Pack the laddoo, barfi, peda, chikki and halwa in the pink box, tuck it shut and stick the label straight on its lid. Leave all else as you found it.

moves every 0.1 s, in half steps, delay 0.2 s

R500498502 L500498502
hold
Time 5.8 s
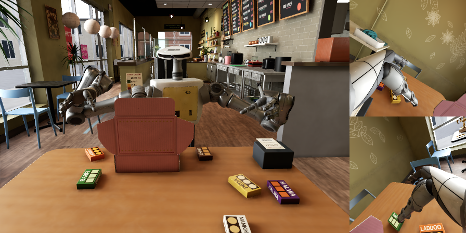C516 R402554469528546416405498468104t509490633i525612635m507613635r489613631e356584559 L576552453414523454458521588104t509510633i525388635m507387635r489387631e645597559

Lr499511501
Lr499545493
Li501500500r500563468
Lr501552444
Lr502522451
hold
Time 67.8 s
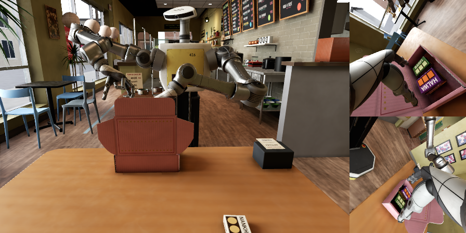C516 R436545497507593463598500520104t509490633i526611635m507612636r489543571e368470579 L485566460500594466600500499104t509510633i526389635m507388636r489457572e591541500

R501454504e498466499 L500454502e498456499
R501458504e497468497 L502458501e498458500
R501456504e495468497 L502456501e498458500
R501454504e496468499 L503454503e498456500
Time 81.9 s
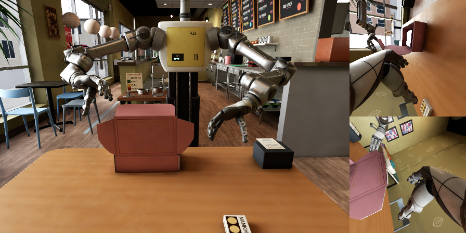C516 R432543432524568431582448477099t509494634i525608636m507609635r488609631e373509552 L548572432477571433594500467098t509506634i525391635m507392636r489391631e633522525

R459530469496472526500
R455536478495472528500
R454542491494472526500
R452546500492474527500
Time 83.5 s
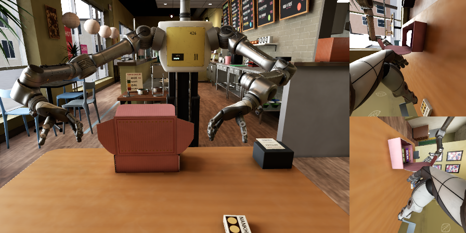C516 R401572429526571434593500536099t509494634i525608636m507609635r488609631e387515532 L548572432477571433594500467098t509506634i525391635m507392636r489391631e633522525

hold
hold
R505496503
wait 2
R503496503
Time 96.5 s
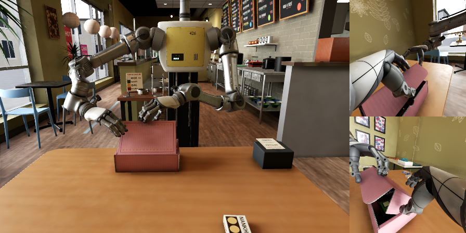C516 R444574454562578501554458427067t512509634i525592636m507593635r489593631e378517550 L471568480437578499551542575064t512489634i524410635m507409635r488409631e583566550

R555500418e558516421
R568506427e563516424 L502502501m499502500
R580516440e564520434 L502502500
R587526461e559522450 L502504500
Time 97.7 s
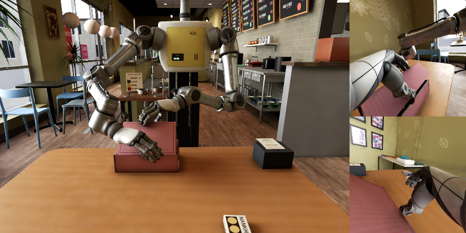C516 R481588431562578501554459427066t512511634i525593636m507593635r489593631e406530523 L471572477437578499551543575067t511493634i525410635m507408636r488409631e583565549

R504504507 L504532483t502491500
Rt499495500 L503532489t502490499m499506499
L502530493t502489499i499503500
Rt499494500 L501524498i500501500
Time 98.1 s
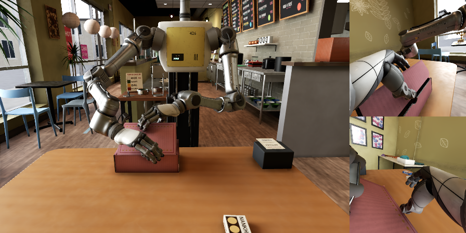C516 R481589431562579501554459427064t512512634i525593636m507593635r489593631e406530523 L471577474437578499551543575064t512489634i525409635m507409636r488409631e583565548

Rt499494499 L501522506t501495500
Rt499493499 L502520514
Rt499492499 L502518522
L499524527t500499501
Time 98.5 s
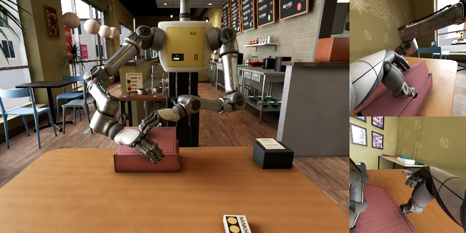C516 R482589431562579501554459427065t512512634i525593636m507593635r489593631e406530523 L472581474437578498551543575060t513485633i525410635m507408635r488408631e583566550

L499532527t500501501m499509501
Rt499495500 L498542525t500503501m500512501r500505500
L496548524t500503500
L495552522t500503500i499507500m500517500r501510500
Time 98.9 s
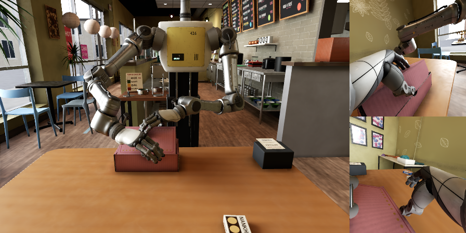C516 R482589431562579501554459427069t511507634i525593636m507593635r489593631e406530523 L472583477436576495549546574067t513485634i525404635m506400635r488401631e583568555

Rt500499500 L493556522t500503500i499510501m499519500
L493558520i498513501m499525500
R498500500500500500500t500502500 L500500498500500500500t500502500i498515501m498528499r499514500
Rt501503500 Li497518501m498530499r499517500
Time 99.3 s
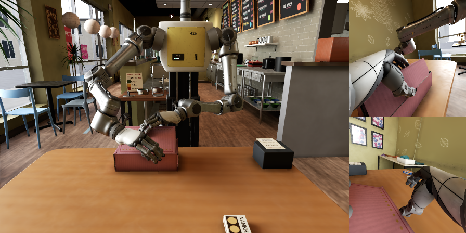C516 R482589432562579501554459427072t511505634i525593636m507593635r489593631e406530524 L472584479434574492548550573075t512488634i526399635m508395635r490397630e582569558

Rt501504500 Li498516500m498527497r499517500
L499512504509502494500i499509499m499521496r499511500
R502496501 Lt501494500
L502514508t501492500i499506499m499520496
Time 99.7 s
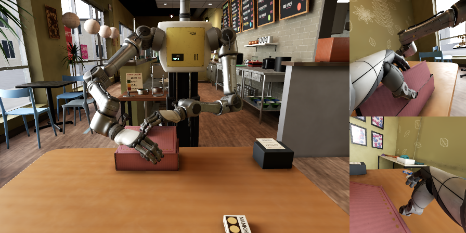C516 R481589432562579501554459426068t512509634i525593636m507593635r489593631e406530524 L472582478433573491547552572067t511494634i524413636m506409636r489411631e582569558

L501512506t501491500i499505499r500507500
Li500504500
L503510503t502491500i500503500r500506500
L503510503t502490500i500502500r500505500
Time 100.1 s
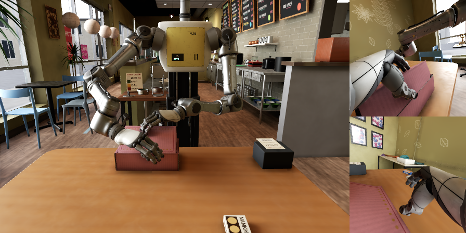C516 R481589431562579501554459426068t512509634i525593636m507593635r489593631e406530524 L471582478433574491547551572065t511493634i524414635m506410636r488412631e582569558

L501508504t502490500i500501500m500518495
L501508504t502490500i501500500r501503500
L500506502t502490500i500499500
L500504502r501502500
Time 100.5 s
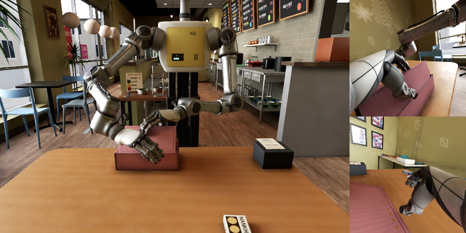C516 R481589431562579501554459426068t512509634i525593636m507593635r489593631e406530524 L471581477434574492547550572063t512491634i525413635m506410636r488412631e582569557

L500502502t502490500i500498500
Li500497500m499516496r500501500
R501498504 Lt502490499r500499500
R500498506500502500500
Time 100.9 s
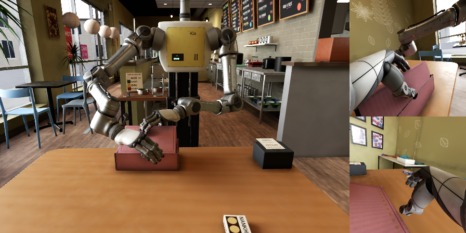C516 R481589431562579501554459427068t512509634i525593636m507593635r489593631e406530524 L471581477434575492548550573062t512490634i525411635m506411635r489413631e582568557

R498498509 L502504501503502497500m500515496r500498500
R499498511500504500500 L504504499507504496500m500514497
R499498513498504499500 L505504497511506493500t501492500r500498500
R499500513 L504504493512508491500
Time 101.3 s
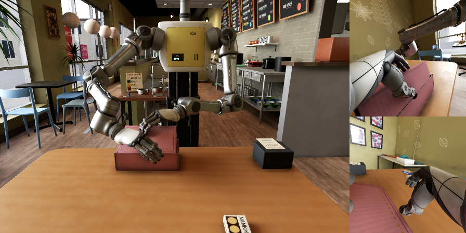C516 R481589433562579501553459426068t512509634i525593636m507593635r489593631e404530525 L471581477435575494549548573061t512488634i524410635m506411634r489411631e582568555

R499500511500502500500 L504506491510508491500m499513498
L503508489507506494500r500499500
Rt499496500 L503504489m499508499
Rt499495500 L504504493t501494500m499505500
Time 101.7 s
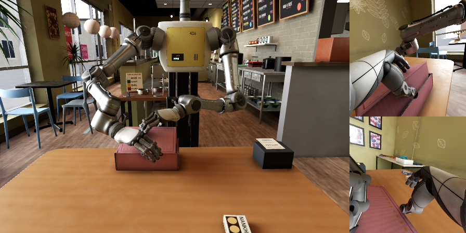C516 R480589434562578499551458425064t512513634i525593636m507593635r489593631e402530526 L471581476437578502554542573057t512487634i524410635m507418633r489409631e585564548

Rt499494500 L505508495501500498500m499502500
Rt499494500 L503510497t501495500m499500500
Rt499493500 L504512499m498499501
Rt499493499 L504510499t501496500m498498501
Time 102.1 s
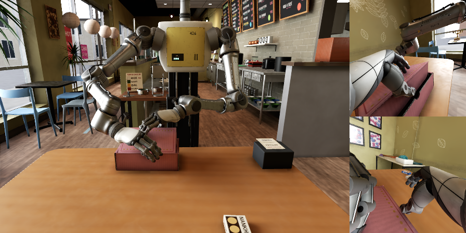C516 R480589434562578499551458425065t512512634i525593636m507593635r489593631e402530526 L472582475438578502554541573056t512487634i524410635m507418633r489409631e585564547

L504510499m499497502
Rt499493499 Lt501497500m499497502
Rt499492499 Lm499496502
Lt500498500
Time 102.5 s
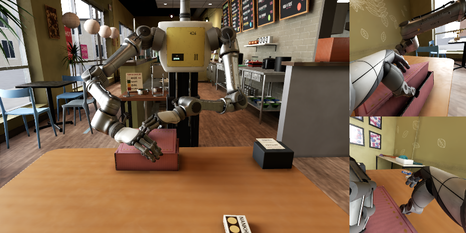C516 R480589434562578499551458425065t512511634i525593636m507593635r489593631e402530526 L472584475438578502554541574059t512486634i524410635m506413635r489409631e585564547

Rt499491499 Lm500498501
L502500500t500499500
L503500505t500499500m501499500
Rt498491500 L503500514
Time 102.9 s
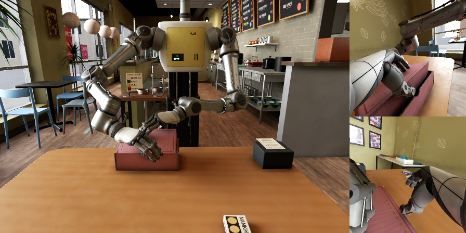C516 R481589434562578499551458425066t512511634i525593636m507593635r489593631e402529526 L472584475438579502554540574061t512487634i524410635m505410636r489409631e585564547

Rt498490500 L503502520t500500499
L504502522t500501500
Rt499492499 L502506522
Rt499494499 L503510520m501504499r500502500
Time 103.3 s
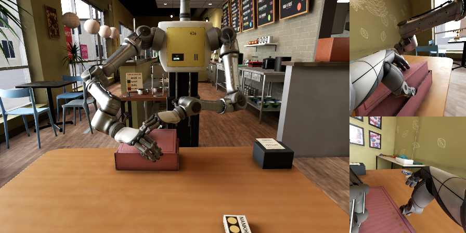C516 R480589434562578499551459425070t511507634i525593636m507593635r489593631e402529526 L472584478438579502554541574063t512488634i524410635m506406636r489407631e585566550

Rt500497499 L502516516t500501500r500503500
Rt500499499 L502518514m500504499
Rt500500499 L501520512m500504500r499505500
Rt500500499 L501520512
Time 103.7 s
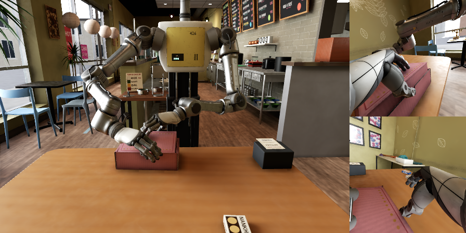C516 R480589434562578499551459425072t511505633i525593636m507593635r489593631e402529527 L472587481438579502554541573063t512488634i524410635m507409635r489406631e585567553

Rt500499500 L501518512m499500500r500506500
Rt500499501 L501516512m500498500
Rt500500501 L502514510m500498500r500506500
L502512508r500507500
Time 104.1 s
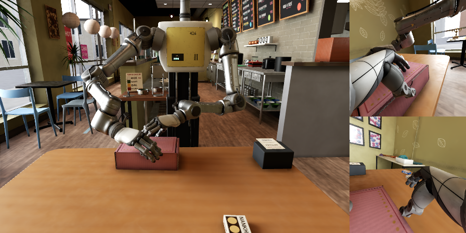C516 R480589434562578499551459425071t511506633i525593636m507593635r489593631e402530527 L472590483438579502554541573062t512489634i524410635m506411635r489407631e585568555

Rt500501500
Rt500501500
Rt500502500 Lr499507500
hold
Lr499508500
Rt500501500
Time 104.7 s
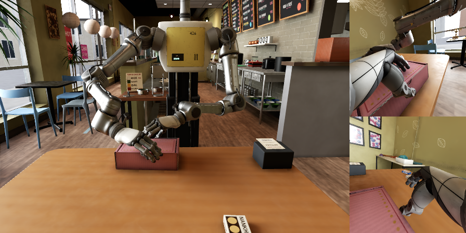C516 R480589434562578499551458425068t512508634i525593636m507593635r489593631e402530527 L472591483438578501554542573063t512489634i524410635m507410635r489407631e585568556

R501488498t500502500i500498500m500498500r500498500 L503496503t500497500i500503500m500503500r500505500
R500466492t500503500i500499500m500499500 L507474504502498500500t501495500i500505500m500505500r500507500
R485448498t500501500i500501500r500499500 L525458508498494500500i500505500m500505500r500505500
R456450528500502500500t500501500i500500499m500499500 L560464518492488502500t501496500i500505500m500505500r500505500
R430458557500504500500t500506500i500496500m500498500e425462554 L593480526486480503500t501496500i500505500m500505500r500505500
R419464572500504500500t500501500i500499500m500499500e422464567 L609490530484476502500
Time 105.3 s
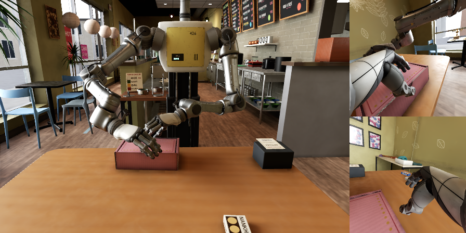C516 R478583433562578499551458425065t512510634i525592636m507592635r489592631e396525528 L476586484438578499552542574053t513484634i524415635m507415635r489413631e588569561

R426470566e440474563 L608496528482476503500i500501500m500501500
R444482547i500501500e461488549 L609500524482476501500t500494500i500503500m500502500
R464490528e479496530 L611502521482474501500t500499500i501500500m499500500
R481496515e492500517 L611500521481472499500m500499500
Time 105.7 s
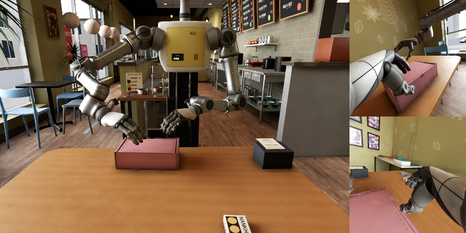C516 R462576447562579497549458424062t512512634i525591635m507590635r489592631e382518541 L497584489439576480539552576046t513481634i524419635m507419635r489418631e597572585

R490496509e496500509 L608498520481472499500i500499500m500499500
Re500502502 L610496517479472497500
L609496513478470495500
L608492512478470495500
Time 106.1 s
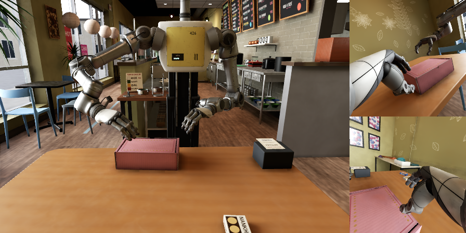C516 R458575449562578497549458424063t512512634i525591635m507590635r489592631e381517544 L520584491445573459525561575045t514480634i525419635m506418635r489418631e598571608

L608492510480470493500
L609492507480470493500
L607490506482470492500
L609488507481470490500
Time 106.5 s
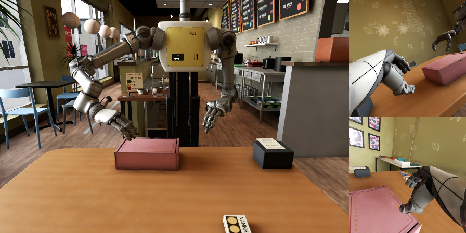C516 R458575449562578498549458424063t512512634i525591635m507590635r489592631e381518544 L543582493459567438512571569045t514480634i525419635m506418635r489418631e592568625

L607488508481470488500
L607488508482472488500
L607488508485472489500
L609488507485474489500
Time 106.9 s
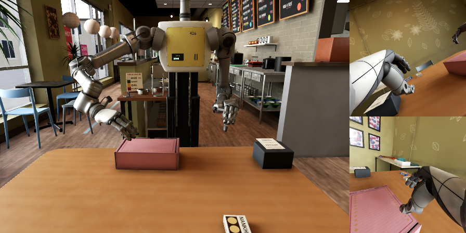C516 R458575449562578498550458424063t512512634i525591635m507590635r489592631e381518544 L566579493477560423504579561045t514480634i525419635m506418635r489418631e584565633

L607488508487476489500
L605488508489478490500
L591488510492482492500
L568492507
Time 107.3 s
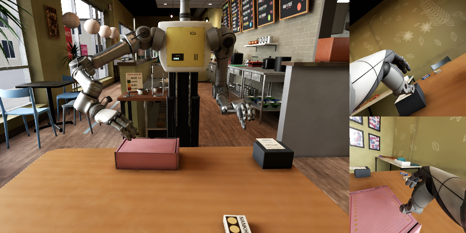C516 R458575449562578498550458424063t512512634i525591635m507590635r489592631e381518544 L589577494495554416501584554045t514480634i525419635m506418635r489418631e581565634

L547494505
L527496501
L515498502
hold
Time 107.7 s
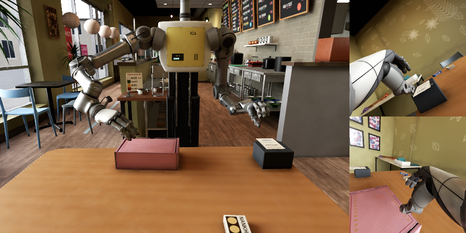C516 R458575449562578498550458424063t512512634i525591635m507590635r489592631e381518544 L602575495501551414500586551045t514480634i525419635m506418635r489418631e584565634

hold
hold
hold
hold
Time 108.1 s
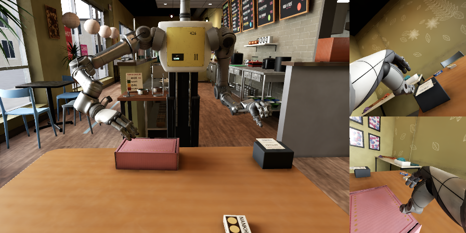C516 R458575449562578498550458424063t512512634i525591635m507590635r489592631e381518544 L603575495502551414500586551045t514480634i525419635m506418635r489418631e585565635

L504500501
hold
hold
hold
L500520498t500497500i500503500m500503500r500503500
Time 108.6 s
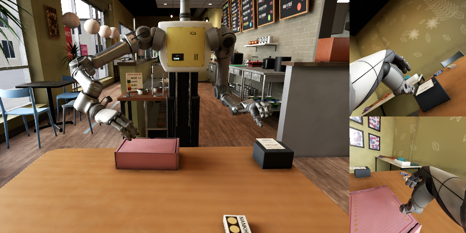C516 R458575449562578498550458424063t512512634i525591635m507590635r489592631e381518544 L603575495502551414500586551045t514480634i525419635m506418635r489418631e585565634

L500544494t501495500i500505500m500505500r500505500
L499564482498498500500m500505500r500505500
L500570469t501496500i500505500m500505500r500505500
L502556452t501497500i500505500m500505500r500505500
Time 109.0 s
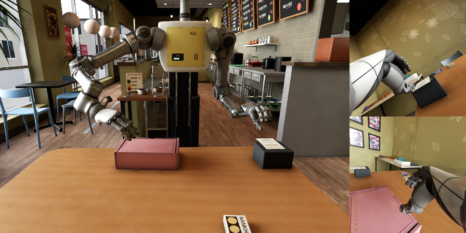C516 R458575449562578498550458424063t512512634i525591635m507590635r489592631e381518544 L603583493502551414500586551036t514476634i525424635m506423635r489423631e583566631

L504530443t500497500i500505500m500505500r500505500
R502498501 L504512450t501497500i500505500m500505500r500505500
L501504465500500500500t501497500i500505500m500505500r500505500
L502500483t501496500i500505500m500505500r500505500
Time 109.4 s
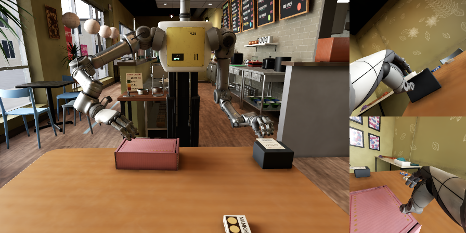C516 R458575449562578498550459424063t512512634i525591635m507590635r489592631e381518544 L603591482502550414499586550027t515472634i525430635m506429635r489429631e582570619

Li500505500m500505500r500505500
Lt501496500i500505500m500505500r500505500
L500498502t501496500i500505500m500505500r500505500
Lt501496500i500505500m500505500r500505500
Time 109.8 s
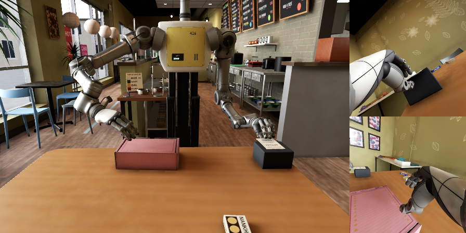C516 R458575449562578498550458424063t512512634i525591635m507590635r489592631e381518544 L603591480502550414500586550016t515468634i525436635m506436635r489435631e583571617

Lt501496500i500505500m500505500r500505500
Lt501496500i500506500m500505500r500505500
Lt501496501m500505500r500505500
Lt501496501i500502500
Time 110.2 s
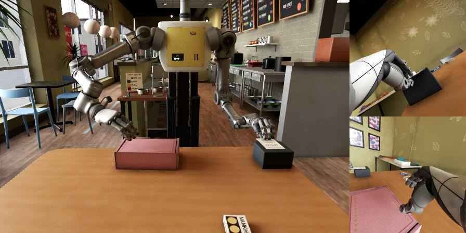C516 R458575449562578498550458424063t512512634i525591635m507590635r489592631e381518544 L603591480502550414500586550005t516463634i525442636m506442636r489442632e582571617

Lt501495500i500501499m500501499
Lt501492499
Lt501493498i499505499m500503499r500503500
L502500500t501490497i498508498m500505498r500504500
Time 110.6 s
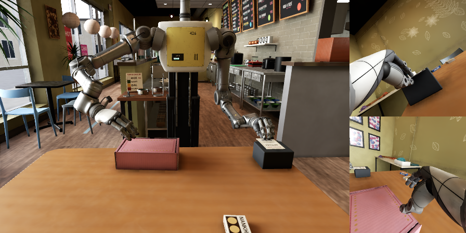C516 R458575449562578498550458424063t512512634i525591635m507590635r489592631e381518544 L603591480502550414499586550002t517461635i525443636m506443636r489445632e582571617

Lt501487495i498510496m500507497r500503499
Lt501486495r500503499
Lt501487496i498508497
Lt501488496r500503499
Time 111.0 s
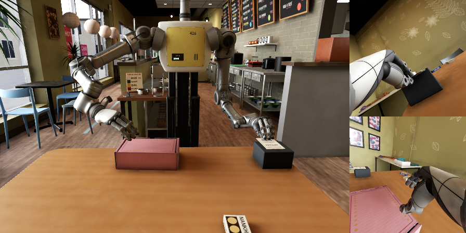C516 R458575449562578498550458424063t512512634i525591635m507590635r489592631e381518543 L603591480502550413500587550000t517460634i525444636m507444636r489447632e583571617

L501500504t501489496
L501494506t501488496m499505498
L501486510t501489496
L500478516t500489497r500503498
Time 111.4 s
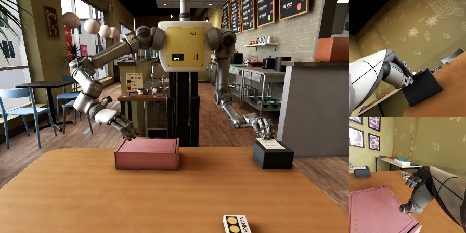C516 R458575449562578498550459424063t512512634i525591635m507590635r489592631e381518544 L603590480502550413500587550000t517459634i525445636m507445635r489447632e583571617

L501468529t500490497
L501462535t500490497r500501499
L501458537t500491497
L501456537t500491497
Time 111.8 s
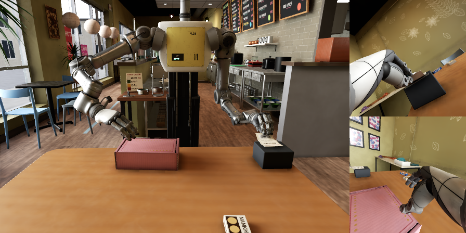C516 R458575449562578498550458424063t512512634i525591635m507590635r489592631e381518544 L603584485502550414500586550000t517458634i524446636m506445635r489450630e583569623

L501450535t499491497
L500446531t499491497r500499500
L500452523t499491497
L499460511500502502500t499491497
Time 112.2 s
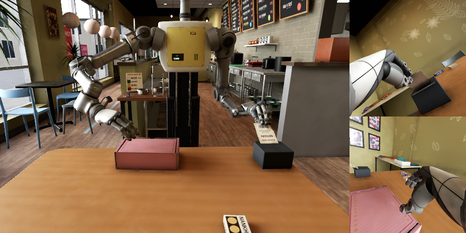C516 R458575449562578498550458424063t512512634i525591635m507590635r489592631e381518544 L603574492502551414499586551000t517458634i524446636m506445635r489449630e584566631

L481462484504510507500t499491497
L460460459508520515500t499491497r500499500
L443456440512526515500t499491497
L436452434519526516500t498491497
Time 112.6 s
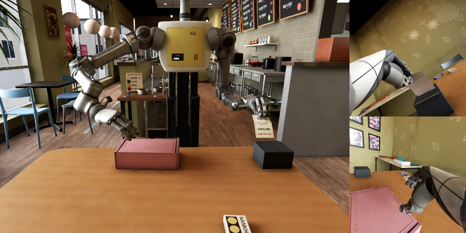C516 R458575449562578498550458424063t512512634i525591635m507590635r489592631e381518543 L598566489494553416499585553000t517458634i524446636m506445635r489448630e592566630

L431450433522526513500t498491497
L427450434523524511500t498491497r500499500
L424450439522522507500t498491497
L419452442524520504500t498491497
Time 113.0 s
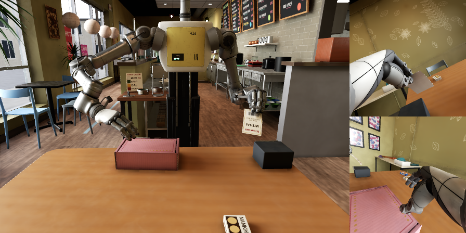C516 R458575449562578498550459424063t512512634i525591635m507590635r489592631e381518543 L583557475474563427502576565000t517458634i524446636m506445635r489447630e611566611

L412454448525516500500t498491497i499506498
L408456455524514496500t498491497r500499500
L400462466523512494500t497491497e495490367
L398468479521510493500t497491497e475490376
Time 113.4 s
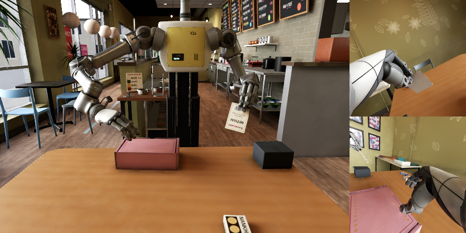C516 R458575449562578498550459424063t512512634i525591635m507590635r489592631e381518544 L564548464466575443510563577000t517458634i525446636m506445635r489446630e618565584

L393474492520506489500t497491497e447498390
L391482503517502487500t497491497r500499501e428502405
L390488514513498484500t497491497
L390494522510496483500t497491497
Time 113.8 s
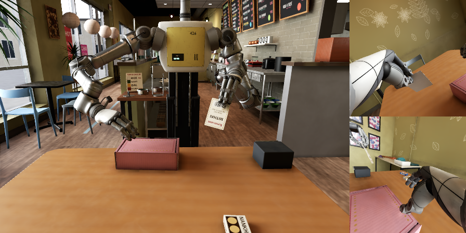C516 R458575449562578498550459424063t512512634i525591635m507590635r489592631e381517544 L542544462470584456517551584000t517458634i525446636m506445635r489445630e608564561

L390500530506494484500t497491497r500501500e406504454
L391506534500492484500t497491497e432490451
L394512537494490483500t497491497e458478443
L396518537488488485500t496491497r500501500e463474437
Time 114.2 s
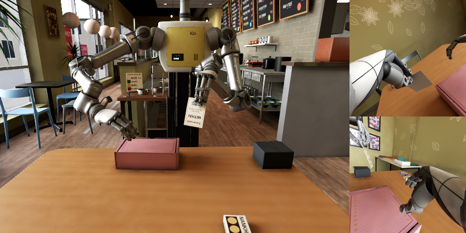C516 R458575449562578498550458424063t512512634i525591635m507590635r489592631e381517544 L519544467482589458519545587000t517458634i525446636m506445635r489445631e590565550

L399524534481488488500t496491497i499505498e445488462
L399530532475486492500t496491497e426502494
L402534529470488495500t496491497r500501500e427508513
L411538523467490498500t496491497e439506513
